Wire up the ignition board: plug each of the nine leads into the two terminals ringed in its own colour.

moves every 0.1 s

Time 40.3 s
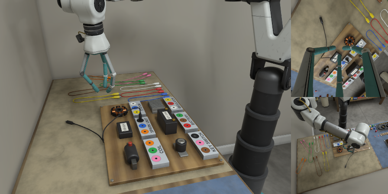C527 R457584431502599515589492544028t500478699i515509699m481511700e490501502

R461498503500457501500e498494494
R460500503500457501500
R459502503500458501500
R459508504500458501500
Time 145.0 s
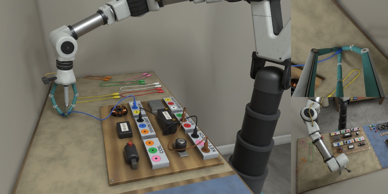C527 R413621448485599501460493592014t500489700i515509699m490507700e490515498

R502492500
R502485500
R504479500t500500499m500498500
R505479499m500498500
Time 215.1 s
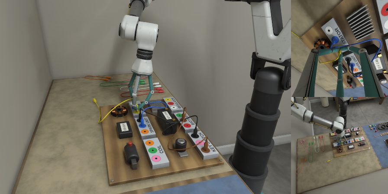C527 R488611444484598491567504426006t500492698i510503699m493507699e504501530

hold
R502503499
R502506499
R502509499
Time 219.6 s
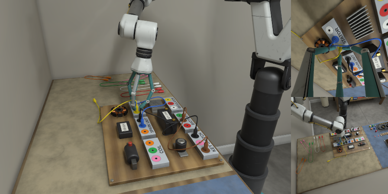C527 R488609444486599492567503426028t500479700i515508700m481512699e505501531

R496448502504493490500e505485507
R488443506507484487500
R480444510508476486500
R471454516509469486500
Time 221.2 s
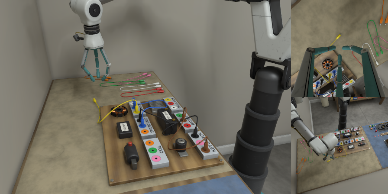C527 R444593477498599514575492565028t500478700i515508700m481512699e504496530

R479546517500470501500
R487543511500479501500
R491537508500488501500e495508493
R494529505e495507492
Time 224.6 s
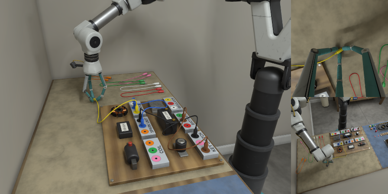C527 R436621482492599513552493585015t500488700i515509698m489507700e500504524

Rt500504498m506495498
Rt500505498
Rt500506498
Rt500505499
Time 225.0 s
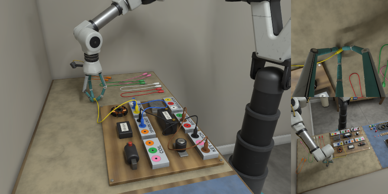C527 R436621482492599513552493585014t500489699i515509698m490506700e500504524

R502497500
R502491501
R503485500
R503479498t500499500m501498499
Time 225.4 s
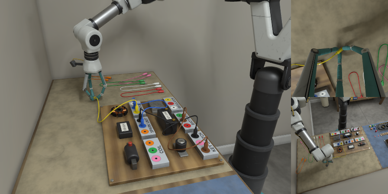C527 R437619482492599513552493585014t500489699i516509699m490507700e501504525

R504480496m501497499
Rm502496499
R502493498t500501500m503496499
Rt500503500m504496499
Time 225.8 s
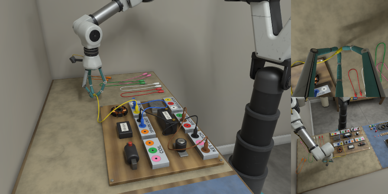C527 R437615482492599513552493585015t500487700i515509699m490505700e502502527

Rt500504500m505497499
hold
hold
hold
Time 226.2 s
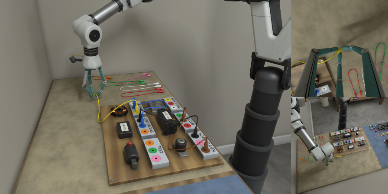C527 R437615482492599513552493585014t500488700i516509700m491506700e502502526

Rt500501499i497498501m499500499
Rt500499499
Ri498497501m498500499
Rt500500499i496496500m499499499
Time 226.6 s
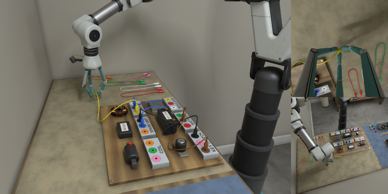C527 R437615482492599513552493585015t500487700i514507701m489506699e502502526

Rt500502499i495496499m501498500
Rt500504499i493496498m502499500
Rt500505499i493497497
Rt500504500i494499498m505499500
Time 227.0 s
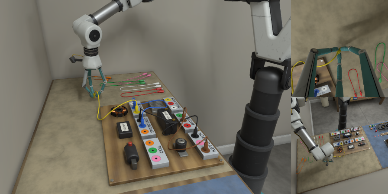C527 R437615482492599513552493585010t500489699i510505700m489506700e502502526

Ri495499498m505499500
Ri496499498
Rt500501500i497499498m506498498
Ri498499499m505497498
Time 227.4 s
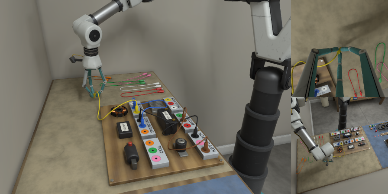C527 R437615482492599513552493585010t500489700i509506699m490507701e502502526

hold
hold
R503493498t500506498i495497498m507495497
R504488496t500511496i489493496m514491494
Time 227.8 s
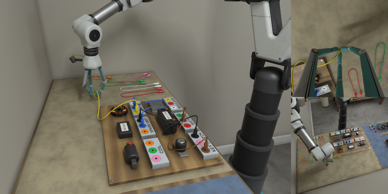C527 R437614481492599513552493585009t500490700i509505699m490506700e502502527

R505483494t500516494i483490493m520488491
R506482493i483490492
R504486494t500514495i484491493m518488492
hold
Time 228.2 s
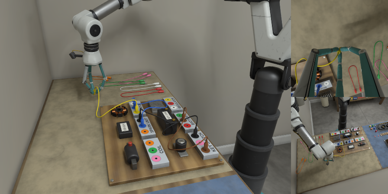C527 R438609480492599513552493585006t500491699i508505699m491506700e502501528

Ri484492493
hold
hold
hold
R506489499
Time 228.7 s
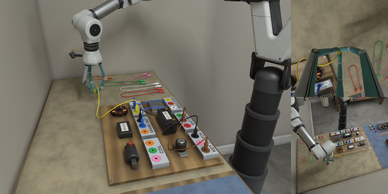C527 R438609479492599513552493585007t500491699i508505699m491506700e502501528

R512479499
R521467498498503499500
R531460498496507497500
R543461498493512495500
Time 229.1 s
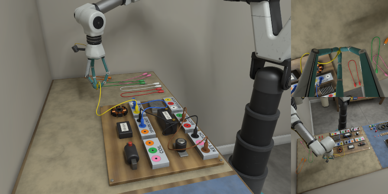C527 R443601479493599511554494584007t500491699i508505699m491506700e506499533

R553465497492516494500
R561475497490519494500t500515494i481491492m520487490
R566484497488521494500t500517493i479489490m523485489
R569492497486523495500t500519492i477488489m525484487
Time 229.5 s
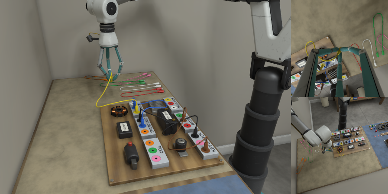C527 R462592477500600501569499572006t500491699i508505699m491506700e517499544

R570496497486524495500t500518493
R571498497485524496500i477488489e560512539
R571499496485524497500
R572499495485523498500t500515494i480490491m522486489
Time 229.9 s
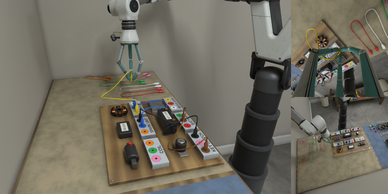C527 R484591475502599484586507550006t500492699i508505698m491506700e535502557

R572500495486521499500t500512496i484492493m518488492
R571502495487519499500e579514527
R568505496489516500500e578511521
R561510495492512500500e566509514
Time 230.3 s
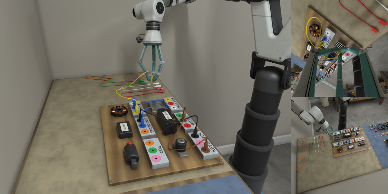C527 R507592473497595469595512528006t500491699i508505698m491506700e559507567

R552515495495508500500e553505510
R540519495
R530522497
R520521498
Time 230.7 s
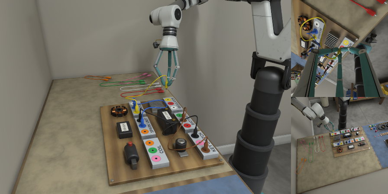C527 R522598472494594466597514520006t500491699i508505698m491506700e572508569

R514517498500500500500
R508510498
R504505498
hold
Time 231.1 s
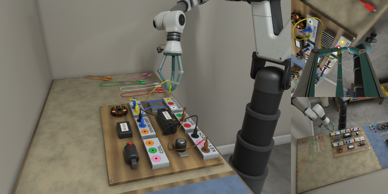C527 R525602472494594465597514520006t500491699i508505698m491506700e573507569

hold
hold
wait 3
R499499498
hold
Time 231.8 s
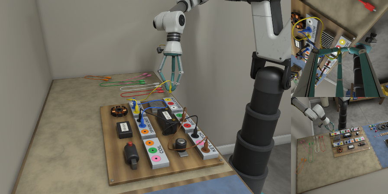C527 R525603471494594465597514520006t500491699i508505698m491506700e573507569

hold
hold
hold
R498506500501501500500
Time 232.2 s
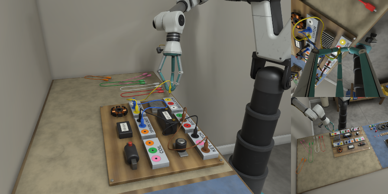C527 R525603471494594466597514520006t500491699i508505698m491506700e572507569

R495512502501502500500
R495516502
R497515502t500512496i483492493
R499513501e490495498
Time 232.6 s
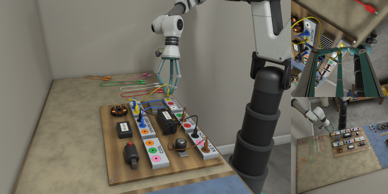C527 R523608472494594466597513519006t500491699i508505698m491506700e569507569

R500510499e489492499
R501509499e488489499
R501507498e489492498
R501505499e493495498
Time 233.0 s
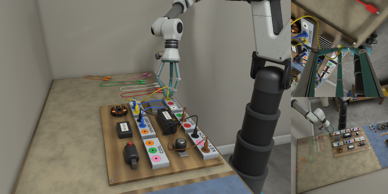C527 R523610472494594466597513519006t500491699i507505698m491506700e565505568

Rt500513495i482492492m520489491e497496500
Rt500515494i480491491m523488489
Rt500517494i478489490m525486488
Rt500518493i477489489m526485487
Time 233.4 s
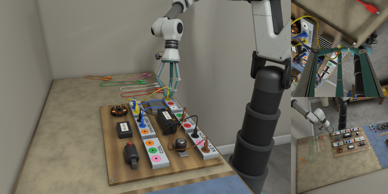C527 R523611472494594466597513519006t500491699i507505698m491506700e564504568

hold
R501503499
R501506499e494498498
R501508499e490496497
R500510499e487494497
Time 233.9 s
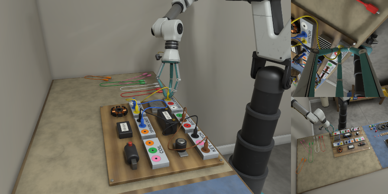C527 R523611472493594466597514519006t500491699i507505697m491506700e563503568

R500509499e489494498
Rt500519492i480487491m525485488
hold
hold
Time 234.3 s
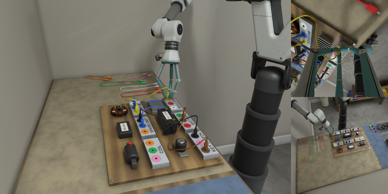C527 R523612473493594466597514519006t500491699i506504697m490504699e561501567

hold
R500508498
R500510498e489497498
Re488496497
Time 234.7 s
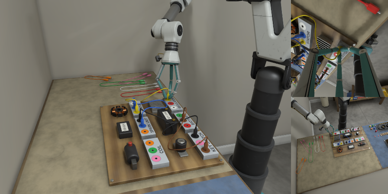C527 R523613473494594466597514519005t500491698i507505697m491505699e560501567

hold
hold
hold
hold
R500501498
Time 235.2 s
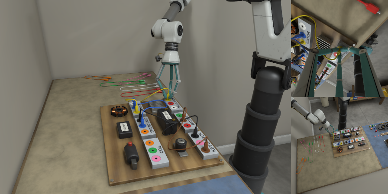C527 R523613473493594466597514519005t500491698i507505697m491505699e559500567

R500497498
R500496498
hold
Rt500516494i482489492m522487490
Rt500514495i484490493m519488491
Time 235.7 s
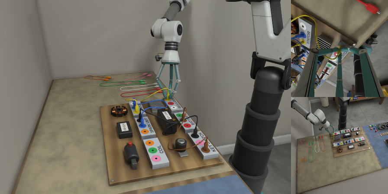C527 R523612473494594466597513519006t500491698i507505698m491506700e559500567

Rt500516495i482489492m521486490
Rt500518494i479487491m524484489
Rt500496499i504503499m495503499
hold
Ri505502499
Rt500495499i506502499m494503500
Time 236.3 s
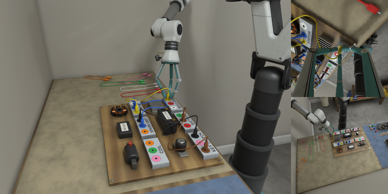C527 R523612472494594466597513519016t500488697i512508697m486509699e559500567

Rt500492501i505502501m493503501
Rt500491502i503501502m495502501
Ri500500502
Ri499499502
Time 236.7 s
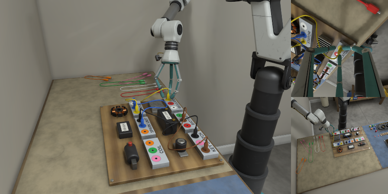C527 R523612472494594466597513519028t500478699i515509699m481511700e559500567

hold
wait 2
R501489499501500500500
R501477498503500500500
R501460497507500498500e507499502
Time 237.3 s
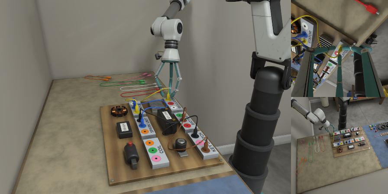C527 R523610473494594467597513519028t500478699i515509700m481511700e561500567

R500448496513501497500e492501499
R499438496519505495500e469503491
R498434498524510493500e447503484
R497436507526517492500
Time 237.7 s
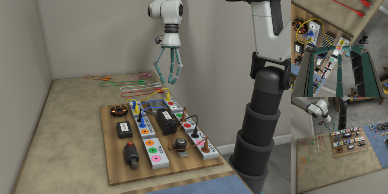C527 R523592473498599484599505516028t500478699i515509700m481511700e553500565

R494443518525522491500
R492460535520527491500
R490481548515531492500
R491507554509534494500
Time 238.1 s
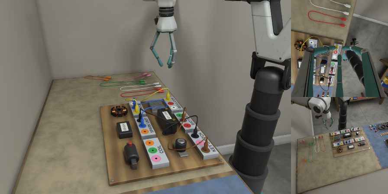C527 R521578481505600506600495493028t500478699i515509700m481511700e544500562

R492530553504535497500e548500518
R493547544502534499500e541501514
R494556535501532500500
R496556525501527500500
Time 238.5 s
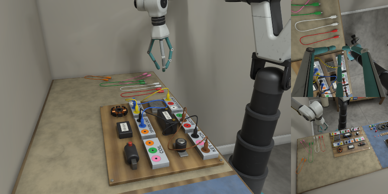C527 R518590499513599507587492451028t500478699i515509700m481511700e556500566

R497553520501521501500
R498545515501514501500
R499538512500508501500
R500529508500504501500
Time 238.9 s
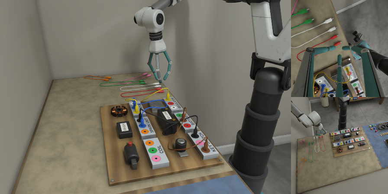C527 R517606505515599505575492435028t500478699i515509700m481511700e556499566

R500521506
R500512503
R501505501
hold
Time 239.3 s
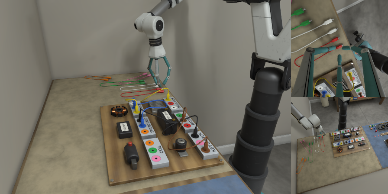C527 R517612507514599505574493434028t500478699i515509700m481511700e555499566

R501499499
hold
hold
R500508500500505500500
R500517500500508500500
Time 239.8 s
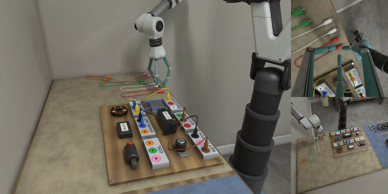C527 R517613507514599504573493432028t500478699i515509700m481511700e555499566

R500522500500508500500
R500520500500506500500
R501514500
R501509500
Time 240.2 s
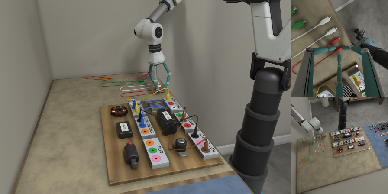C527 R517620507515599503568492427028t500478699i515509700m481511700e551499565

R502505500
R503503500
R504503500
R505504500
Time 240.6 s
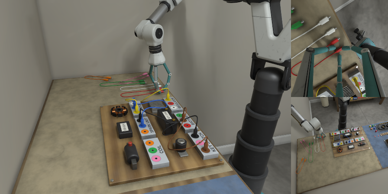C527 R517620507515599503568492427027t500478699i514507698m481511700e551499565

Ri501501501
hold
hold
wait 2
Rt500502501m503498501
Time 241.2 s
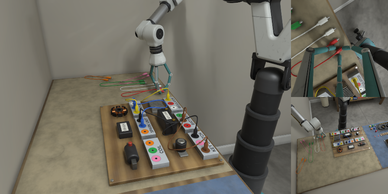C527 R518621507515599503568492427028t500478699i515508698m481511700e551499565

hold
Rt500503501m504498500
Rt500504500m505497499
Rt500505500i500500501m505497500
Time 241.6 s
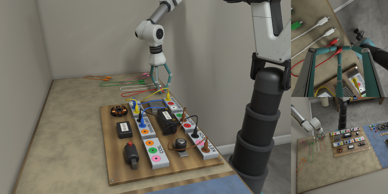C527 R518621507515599503568492427021t500482700i515508698m486508700e551499565

Rt500505500m505497500
Rt500505500m504498500
Rt500504499
Rt500504499m503498499
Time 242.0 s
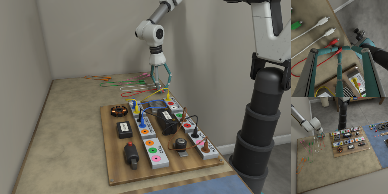C527 R518621507515599503568492427015t500487700i515508698m489507700e551499565

Rt500505498m504497498
Rt500507498
Rt500508498m504496498
Rt500507498
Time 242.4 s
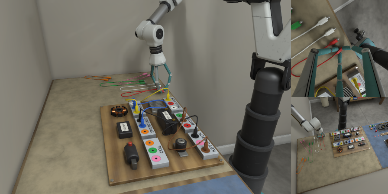C527 R518621507515599503568492427014t500489700i515508698m490507700e551499565

Rm505494498
R501498500
R501492500
R500485500
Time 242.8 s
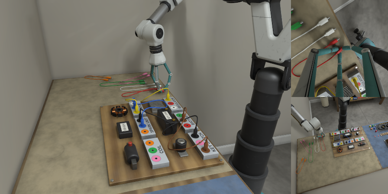C527 R518620507515599503568492427014t500489699i515509699m490507700e551499565

R498480499t500499500m501498499
R498481498t500499500m502497499
R499487498m503496498
Rt500501500m503495498
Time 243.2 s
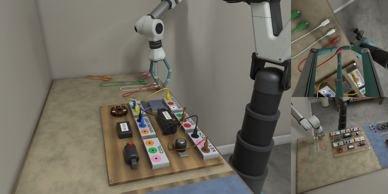C527 R517615507514599503568493427015t500487700i515508699m490506700e554498566

Rt500503499m504495498
Rt500505499
hold
hold
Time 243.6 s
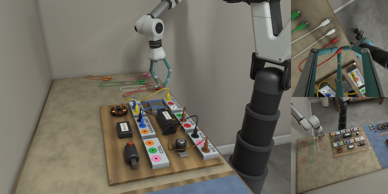C527 R517615507514599503568492427014t500488700i515508699m490505699e554498566

hold
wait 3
Rt500502499i497499501m500501500e504504502
Ri496500501m501501501
Rt500503498e508508503
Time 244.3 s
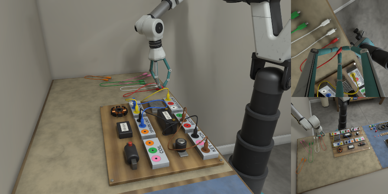C527 R517615507514599503568492427014t500489699i513508700m489507700e555499566

Rt500504498i495499500
Rt500503499i495498500m504496499
Rt500502500i495496499m504495498
hold
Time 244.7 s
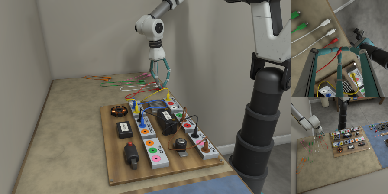C527 R517615507514599503568492427011t500489699i511507701m489506701e555500566

hold
hold
R499494499i494496497m506497497
R497489498t500509497i486491494m514492494
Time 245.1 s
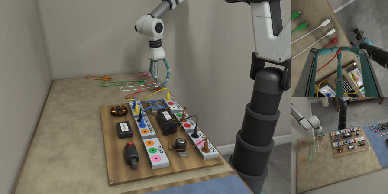C527 R517614507514599503568493427010t500489699i510506700m490506700e555500566

R495484498t500515494i479488490m521488490e506502502
R494483498t500517493i479488490m521487490
R495487498t500513495i483491493m517489493
hold
